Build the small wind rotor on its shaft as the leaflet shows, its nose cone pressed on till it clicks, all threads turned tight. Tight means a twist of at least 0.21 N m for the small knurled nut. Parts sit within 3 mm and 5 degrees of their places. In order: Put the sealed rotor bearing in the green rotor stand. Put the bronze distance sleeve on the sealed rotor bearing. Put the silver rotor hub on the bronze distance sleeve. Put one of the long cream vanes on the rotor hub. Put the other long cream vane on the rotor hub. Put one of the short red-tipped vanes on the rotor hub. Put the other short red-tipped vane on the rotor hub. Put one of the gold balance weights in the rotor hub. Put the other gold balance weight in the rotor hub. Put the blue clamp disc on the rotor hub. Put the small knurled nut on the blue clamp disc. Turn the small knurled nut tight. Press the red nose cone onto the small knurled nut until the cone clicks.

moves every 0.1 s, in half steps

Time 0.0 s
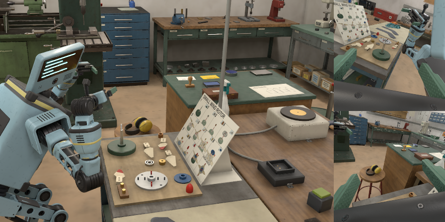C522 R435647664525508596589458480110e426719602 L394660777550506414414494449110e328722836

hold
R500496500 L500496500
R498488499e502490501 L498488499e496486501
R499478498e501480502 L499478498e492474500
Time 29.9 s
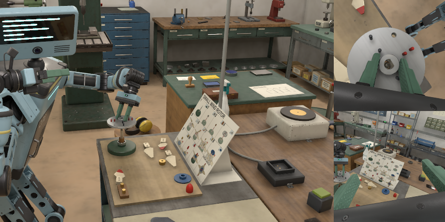C522 R418593554579508561558458430110e370665511 L451686676472582451414501551033e423668760

L498508501
L498508499
L498508499
L500508500
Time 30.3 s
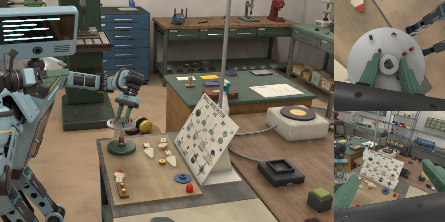C522 R418593554579508561558458430110e370665511 L451688676472582451414501551033e422670761

L499508502
L499510502
L500510500
L500508500
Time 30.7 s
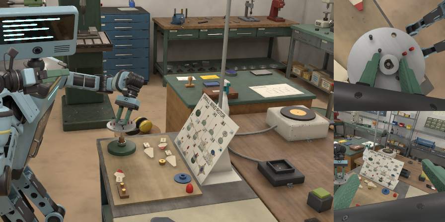C522 R418593554579508561558458430110e370665511 L451691676472582451414501551033e422671761

L500508500
L500508500
L500508500
L500508500
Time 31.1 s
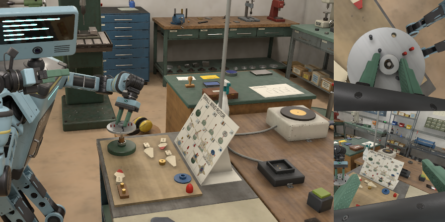C522 R418593554579508561558458430110e370665511 L451693676472582451414501551033e421672761

L500508500
L500508500
L499508502
L499510502
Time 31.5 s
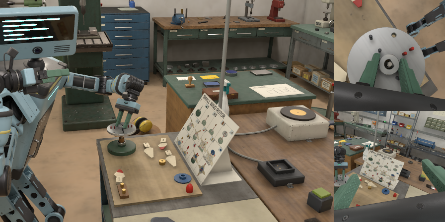C522 R418593554579508561558458430110e370665511 L451695676472582451414501551033e421673761

L500510500
L500508500
L500506500
L500508500
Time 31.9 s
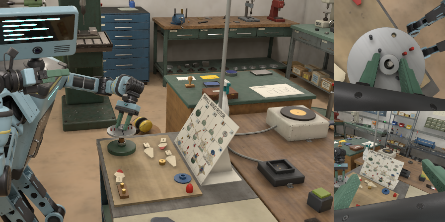C522 R418593554579508561558458430110e370665511 L451698676472582451414501551033e420674761

L500510500
L499510502
L499508502
L500508500
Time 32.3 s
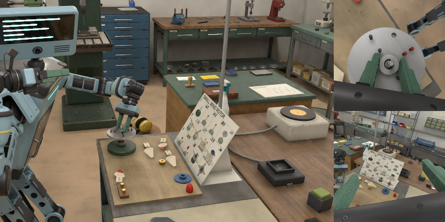C522 R418593554579508561558458430110e370665511 L451700676472582451414501551033e420675761

L500508500
L500508500
L500508500
L500508500
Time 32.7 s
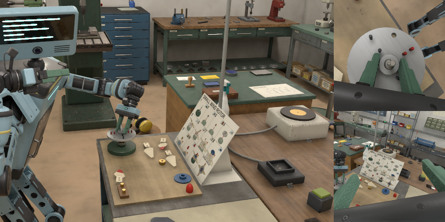C522 R418593554579508561558458430110e370665511 L451703676472582451414501551033e419676761

L499508502
L499508502
L500508500
L500508500
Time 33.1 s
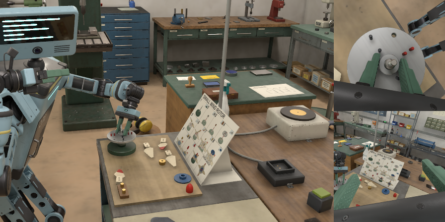C522 R418593554579508561558458430110e370665511 L451705676472582451414501551033e419677762

hold
hold
L500500500500500500510
hold
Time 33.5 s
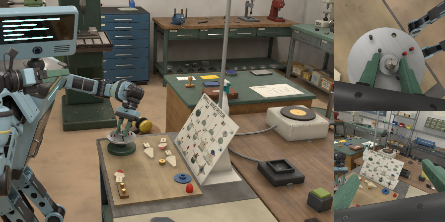C522 R418593554579508561558458430110e370665511 L451705676472582451414501551038e418677761

hold
hold
hold
L503488505
L505472510500498500500
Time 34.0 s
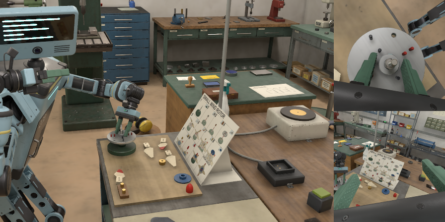C522 R418593554579508561558458430110e370665511 L451705677472582451414501551043e419677762

L511466518502492501500
L517472526502484499500
L522478525505466497500
L521486519507452498500
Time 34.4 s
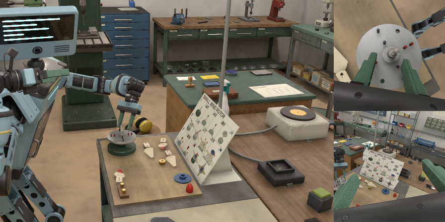C522 R418593554579508561558458430110e370665511 L454699681479584449408501538043e417673766

L523490515509446498500
L523492515509444498500
L523490515509444498500
L523492515509444498500
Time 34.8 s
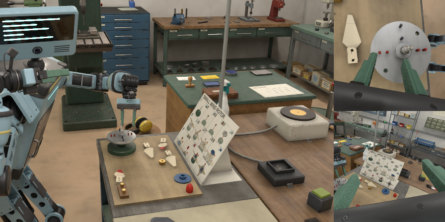C522 R418593554579508561558458430110e370665511 L459696684501587451400500498043e414671770

L523492513508444500500
L521494513510444503500
L521494513510444503500
L522496511508444502497
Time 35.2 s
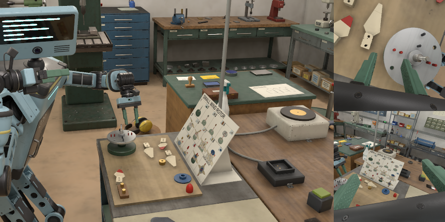C522 R418593554579508561558458430110e370665511 L464695687519590461409500458043e415669771

L522496511507444504500
L520496510506444506500
L520498508506442506500
L519502508506442506500
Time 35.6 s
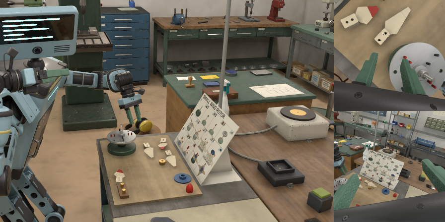C522 R418593554579508561558458430110e370665511 L469694689528593476435500424040e418668767

L517502505505444506500
L517502505504444507500
L515504505504444507500
L516506503502444507500e522492469
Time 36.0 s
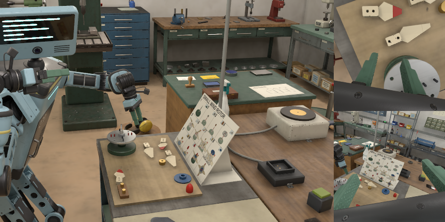C522 R418593554579508561558458430110e370665511 L472695690530595492472500404040e423668760

L515506500502444509500e522478475
L513506500502446509500e523468478
L511508497500446508500e522462482
L511508497498444508500e520462481
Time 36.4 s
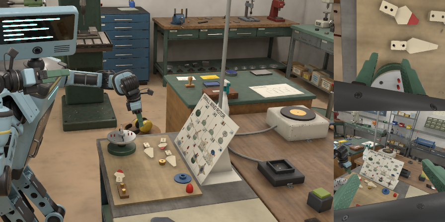C522 R418593554579508561558458430110e370665511 L475697690524597504513501401040e428662755

L509510497498444508500e517470480
L509512497496444507500e515480477
L508512494496444507500e513488479
L508512494496444507500e510484482
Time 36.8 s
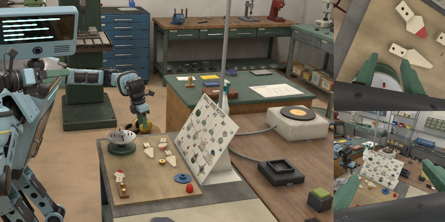C522 R418593554579508561558458430110e370665511 L477700689515598510553500415040e431657750

L508514494494444505500e510488482
L508514494494444505500
L504518493494446505500
L507514492493446504500
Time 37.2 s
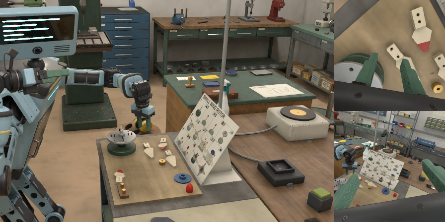C522 R418593554579508561558458430110e370665511 L479703688507599511583500444040e433657746

L506518494491444503500
L506520494491444502500
L507520492492444500500
L505520491492444500497
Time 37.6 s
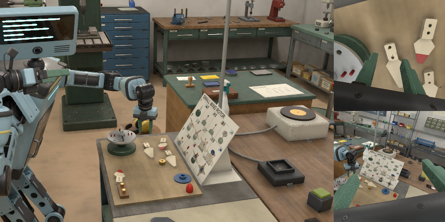C522 R418593554579508561558458430110e370665511 L480707686501600506599500483040e433661744

L504522493492446500500
L506524494492448500500
L506530494494460498500
L504532495496474499500
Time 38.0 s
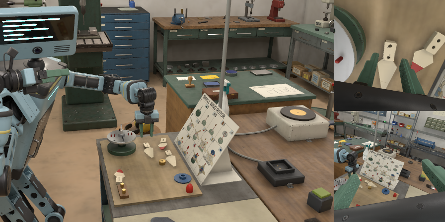C522 R418593554579508561558458430110e370665511 L482712685500600500598500520037e432665744

L501522496498488499500
hold
L500500500
hold
L499502502
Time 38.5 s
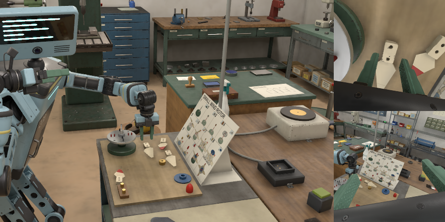C522 R418593554579508561558458430110e370665511 L482715684501600499597500525037e432667743

L500518500
L500536500500498500500
L500544500
L502540501
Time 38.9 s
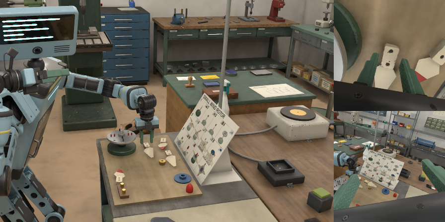C522 R418593554579508561558458430110e370665511 L482721684500600499596500526037e431669743

L500532500
L500520500
L500510500
L500504500
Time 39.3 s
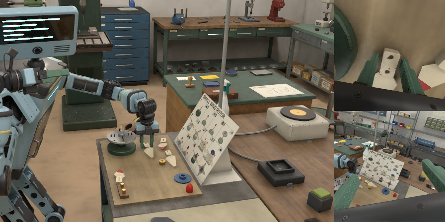C522 R418593554579508561558458430110e370665511 L482726684500600499596500526037e431672743

hold
L500500500500500500462
hold
hold
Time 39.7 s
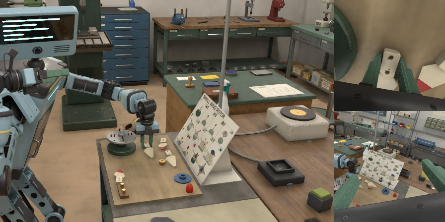C522 R418593554579508561558458430110e370665511 L482726684500600499596500526026e431672743

hold
hold
hold
L499478502500502500500
L500454506500506500500
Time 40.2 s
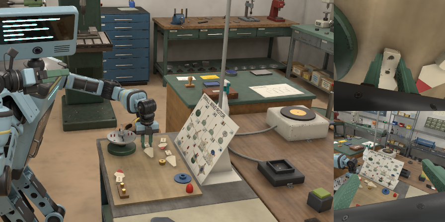C522 R418593554579508561558458430110e370665511 L482725685500600499597500526025e431671743

L499430518500524500500
L497420530500544500500
L496420541499554502500
L494428546501556502500
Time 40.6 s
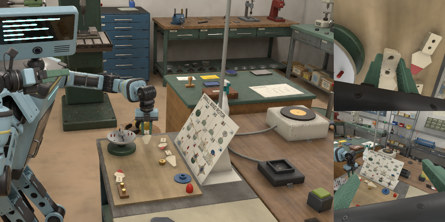C522 R418593554579508561558458430110e370665511 L481709690500600499600500498025e431663749

L495438551502556501500
L494444553500556500500
L492450554499556502500
L492452554499556502500e482464538
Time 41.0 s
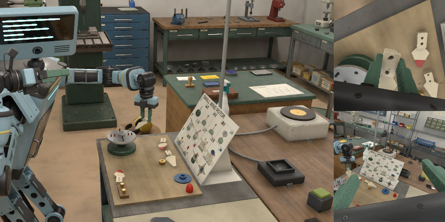C522 R418593554579508561558458430110e370665511 L480696702500600500590500457025e428656757

L492456554500556500500e479452542
L490458553500556500500e478458539
L488462555500556500500
L487466557500556500500
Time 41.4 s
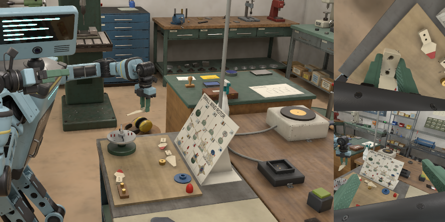C522 R418593554579508561558458430110e370665511 L478687714500600500565500424025e423648766

L485468556500556500500e470474537
L483472556499556502500e468468538
L479474556499556502500e466476538
L471482554500556500500
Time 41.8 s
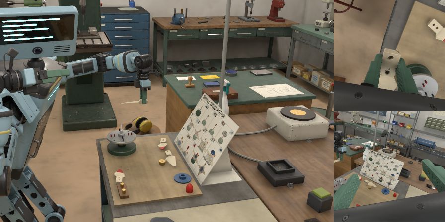C522 R418593554579508561558458430110e370665511 L475681726500600500528500404025e417643774

L464490541500552500500
L458506523502548501500
L457516495500550500500
L459524471500554500500
